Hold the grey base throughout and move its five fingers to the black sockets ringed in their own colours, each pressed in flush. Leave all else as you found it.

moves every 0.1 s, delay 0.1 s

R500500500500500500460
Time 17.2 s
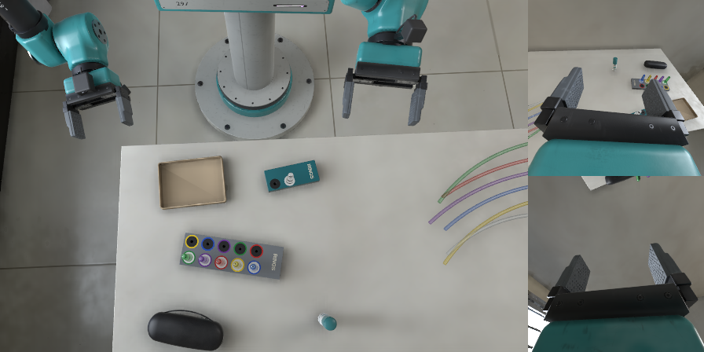C575 R419689322524515404596486522094 L545650311485519403402509517094

R502500497499498502460 L498502498502501500500
R505499493496495505460 L495504494504502500500
R510497486491489511460 L490508487509505500500
R515495478486482518460 L484513480514508500500
R519495472481477525460 L479517474518510499500
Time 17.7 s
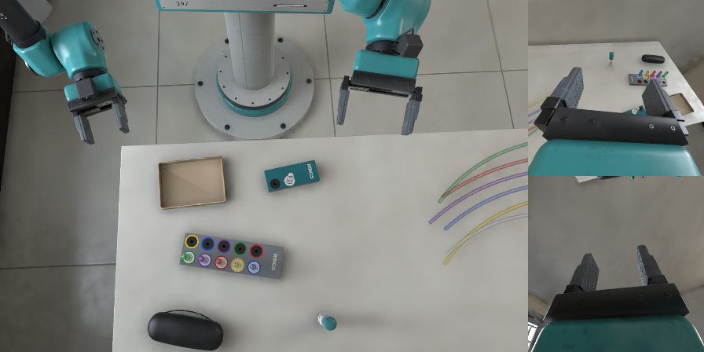C575 R423688317535509407594501535057 L542653307480529406403507523094

R523495469477474530500 L477521471521511499500
R524496468475473532500 L477522471522511499500
R522498470474474532500 L477523473521511499500
R521500471472474534500 L477524473520512498500
R520502472471475535500 L478525474519514497500
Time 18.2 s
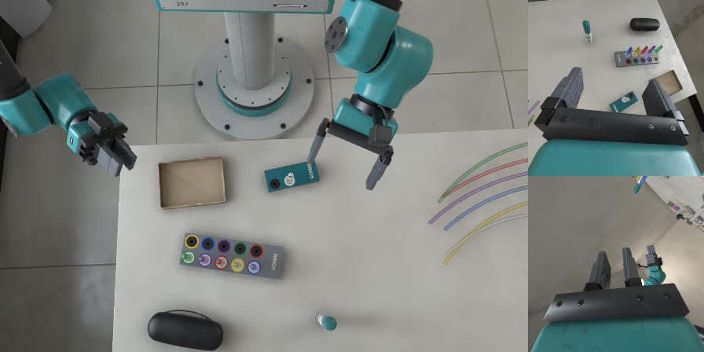C575 R435686301574502433548568555022 L530665291464562430410496543094

R519504473471476534500 L479525476516516496500
R518505474471476534500 L480526477512519495500
R516506475472476534500 L480526478509522496500
R515509475472476534500 L481528478508523498500
R514510476473476532500 L482528480506523500500
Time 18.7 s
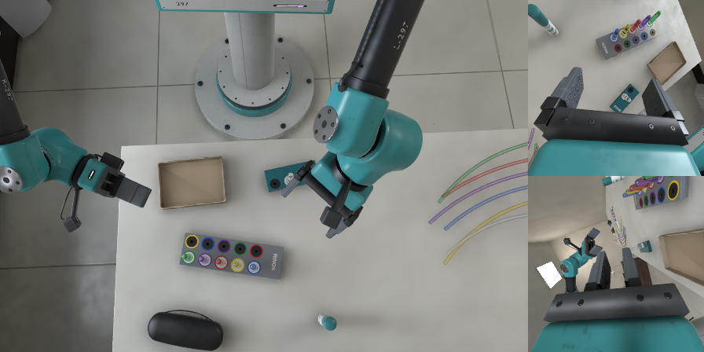C575 R445689286589528465473596510022 L518679278451579464430489570094

R513511476474476532500 L483528480504523502500
R512512477475475532500 L483529481502524504500
R510513478476475531500 L484530482500524505500
R509514479477474530500 L485531483498523507500
R509514480479474530500 L486531484496522509500
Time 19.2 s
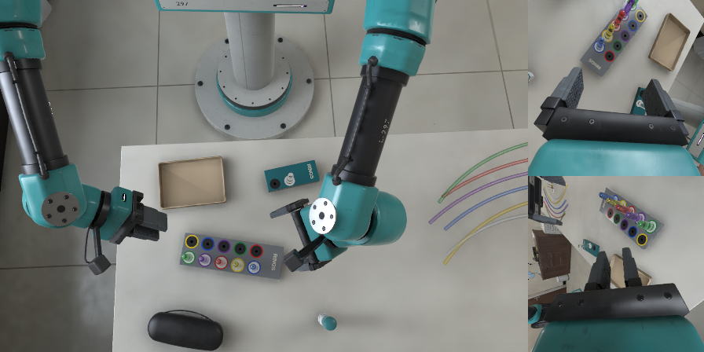C575 R451695273574565482437556445022 L509695267437578493468483593094

R507514482482476527500 L487529485494521510500
R505513485485479523500 L489525488492519510500
R504512489489482519500 L492522491491516509500
R503509491491485516500 L494518493492513508500
R502507494494490511500 L495512495494509506500
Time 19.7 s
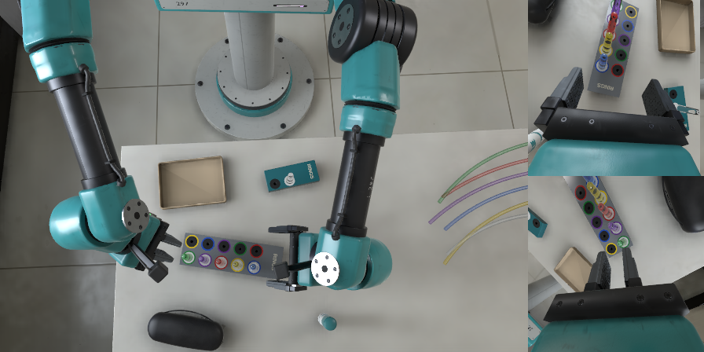C575 R454702264546588485455508411022 L503710261426566509506494600094

R501504496497494507500 L497508497495506504500
R501503499499497503500 L499504499
R501502500499499501500
L500500500500500500500
hold
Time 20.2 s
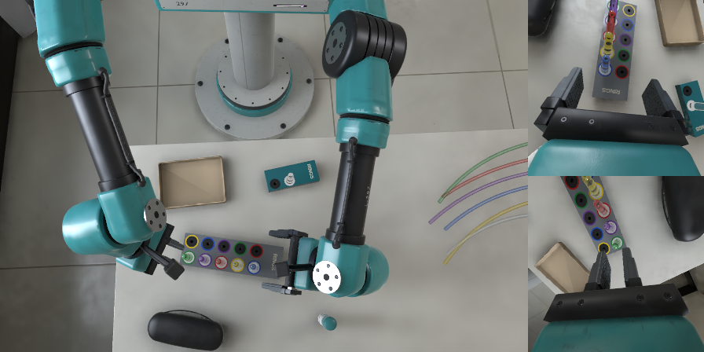C575 R455703262539591484462499407022 L502713259423563511514500599094

L499500500500500500490
R502501500 L498503500500500501500
R505503499 L496507500500500503500
R509508497 L494513500500500504500
R511514496500500501500 L493519500500500505500
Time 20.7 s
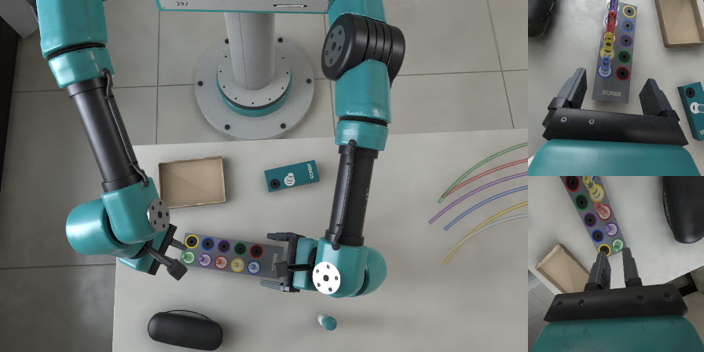C575 R456704262539591484462500407022 L501715259421561511514500599084

R509518497 L496520500
R504520498 L499516500500500502500
R500518500 L500509500
R499512500
R500507500
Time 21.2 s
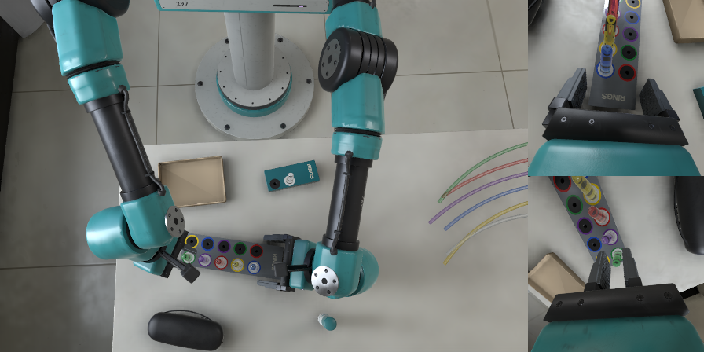C575 R459714261538591484462499407022 L499723260419557511514501599084

R500503500
hold
L500500500500500500471
hold
hold
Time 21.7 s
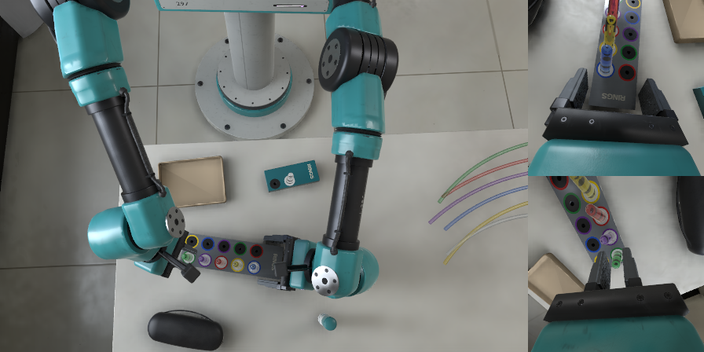C575 R459715261538591484462499407022 L499723260419557511514501599076

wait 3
L500501500
L500506500500500499500
L500510501500500498500
L500511501
hold
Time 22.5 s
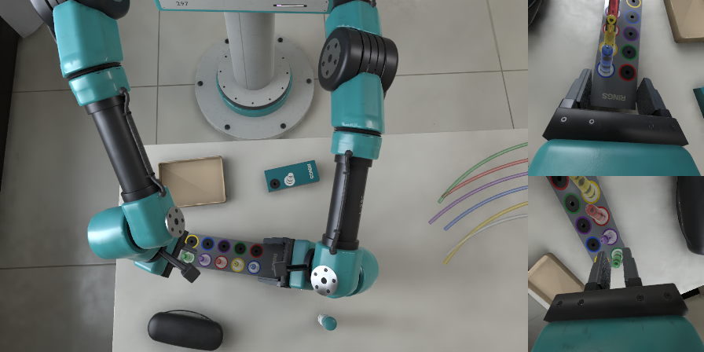C575 R459715261538591484462499407022 L499723260419558511514502599070

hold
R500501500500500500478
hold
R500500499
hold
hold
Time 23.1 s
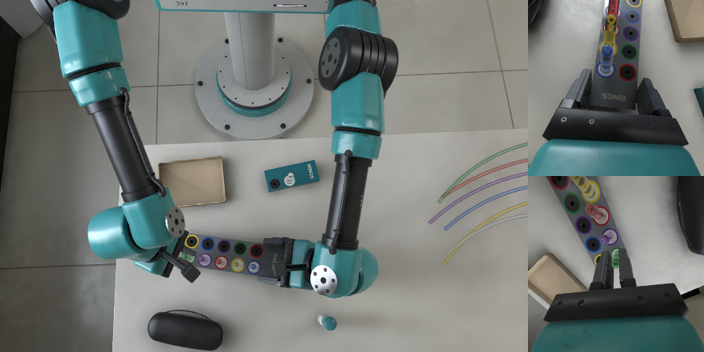C575 R459715261538591484462499407012 L499723260419558511514502599070

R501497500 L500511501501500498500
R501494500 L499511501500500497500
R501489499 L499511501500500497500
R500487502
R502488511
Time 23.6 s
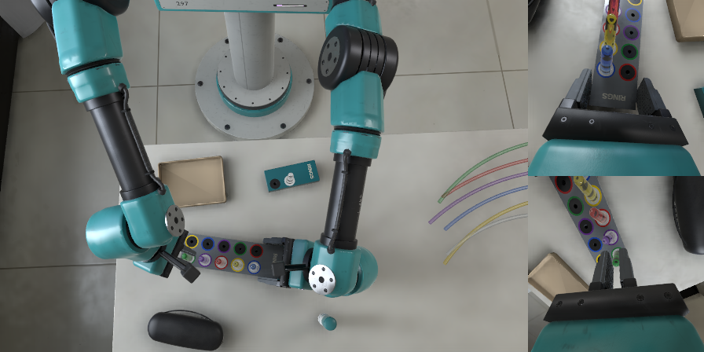C575 R460712261538591483462499407013 L499723259420560510514502599070

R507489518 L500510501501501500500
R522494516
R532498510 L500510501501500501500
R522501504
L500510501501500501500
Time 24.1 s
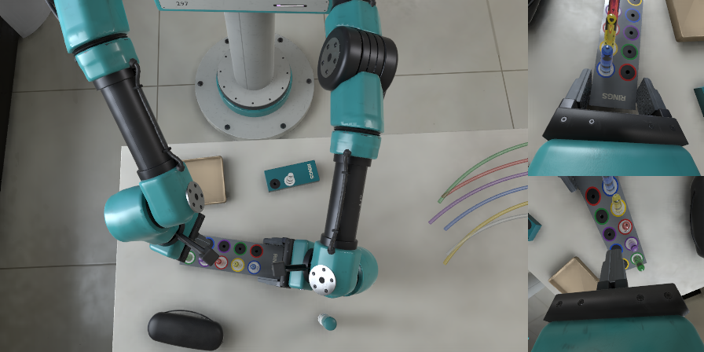C575 R469708268538591483462499407000 L499723259420559511514501599070

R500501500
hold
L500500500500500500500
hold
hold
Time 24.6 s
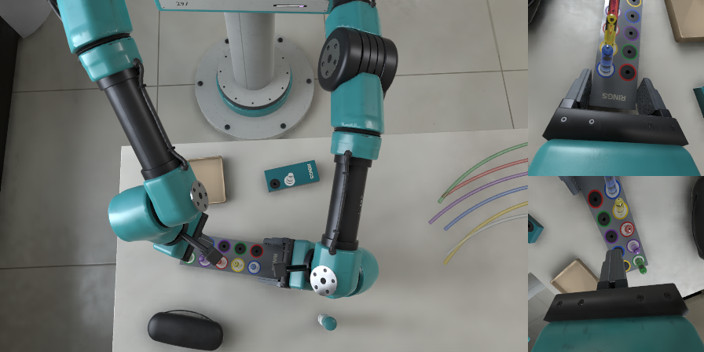C575 R470708268538591484462499407000 L500723259420558511514501599070

hold
hold
R496499497500500500522 L500506500
R491498494 L500510500500500499500
R484497489 L499511500
R480498485
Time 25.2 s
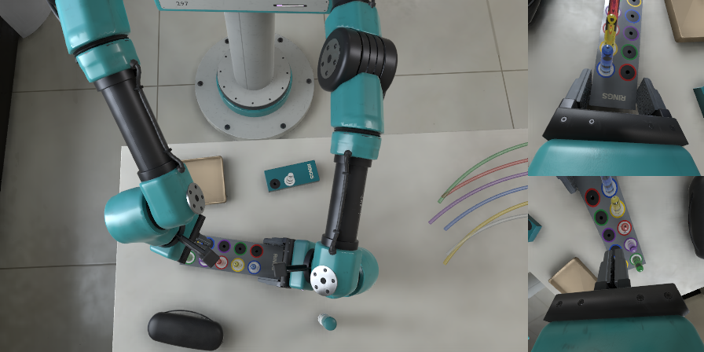C575 R467707267538591484462499407007 L500723259420558511514501599070

R481506486
R486515490
R493519494
R497520498
R499515500
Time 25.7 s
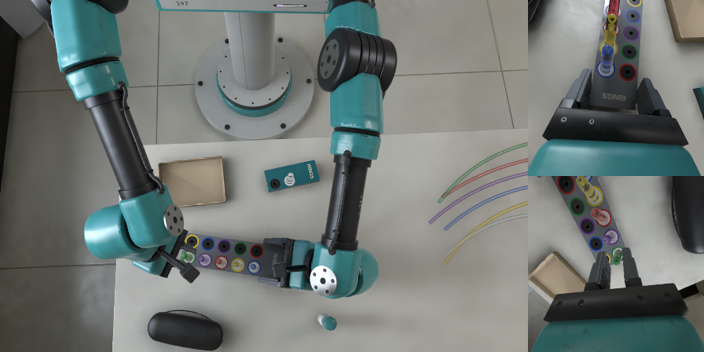C575 R459712261538591484462499407022 L500723259420558511514500599070

R500510500
R501504499
R500502499
hold
hold
R500500500500500500478
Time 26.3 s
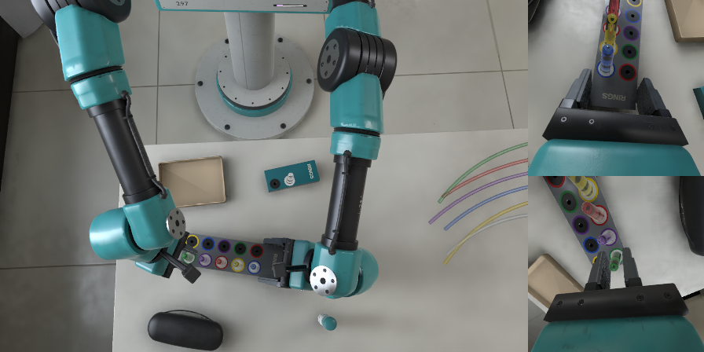C575 R459717261538591484462499407022 L500723259420558511514500599070

hold
hold
hold
hold
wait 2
R501499500 L499511500499500498500
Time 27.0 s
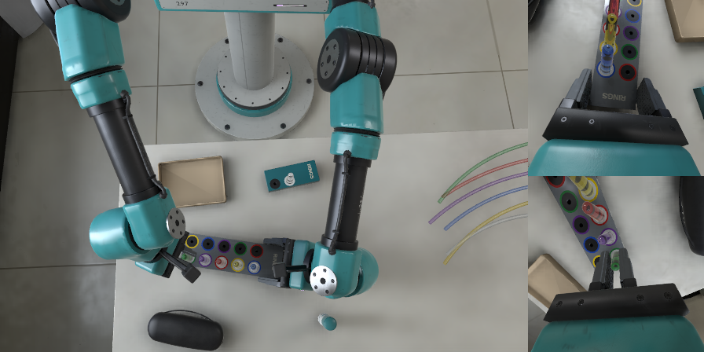C575 R459717261538591483462499407013 L500723259420558511514500599070

R501498500
R501497500 L499511500499500498500
R501497500 L499511500499500497500
hold
hold
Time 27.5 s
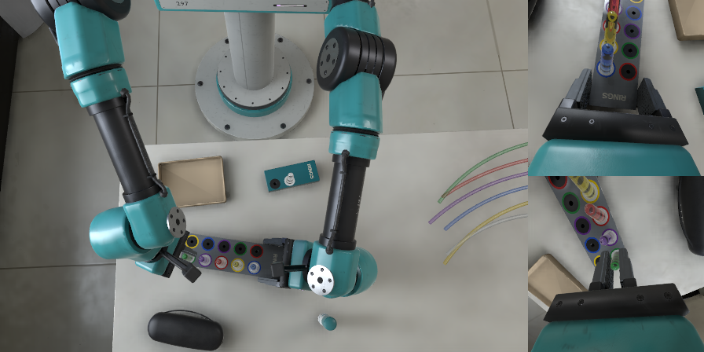C575 R459716261538591483462499407013 L500724259421561511514501599070

R500500500
hold
R500499500
R500495500
R501491502
R502489510
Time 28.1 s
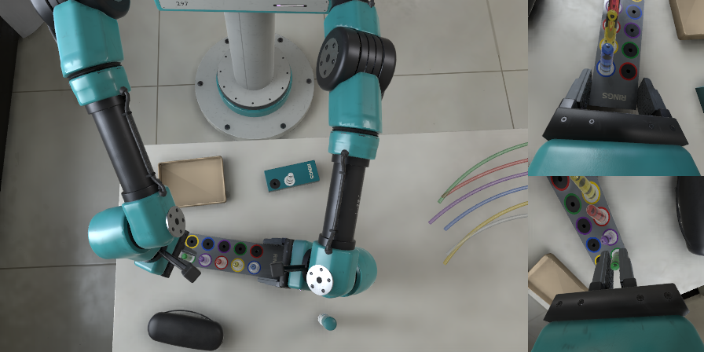C575 R459714261538591483462499407013 L500724259421561511514501599070

R506490518
R520494516
R535499510
R543501502
R543501496
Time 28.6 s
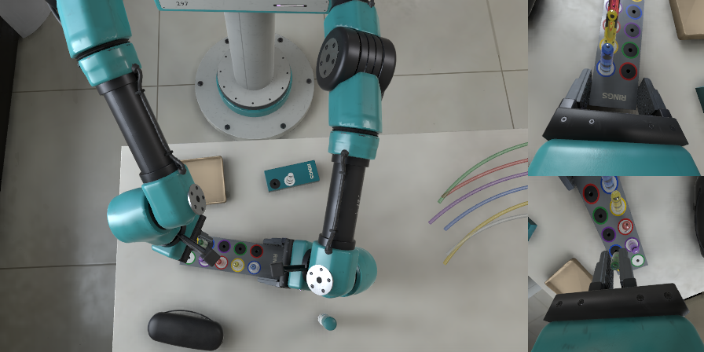C575 R470711268538591484462499407013 L500724259421561511514501599070

R538503494
R531506495
R520508496
R509508498
R503505499
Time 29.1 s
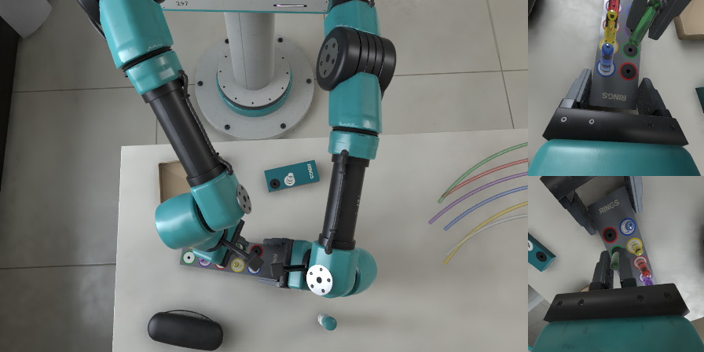C575 R487713266538591484462499407013 L500724259421561511514501599070

hold
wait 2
R500501500
R500502500
R499503499
R499504499
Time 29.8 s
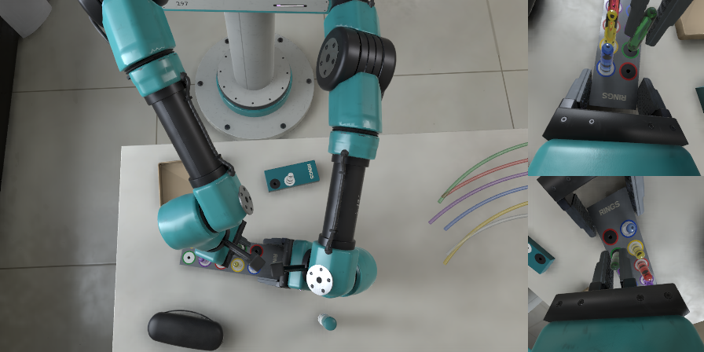C575 R487714266538591483462499407013 L500724259421561511514501599070

R500506500
R500509500
R500514500
R500517501
R500513501
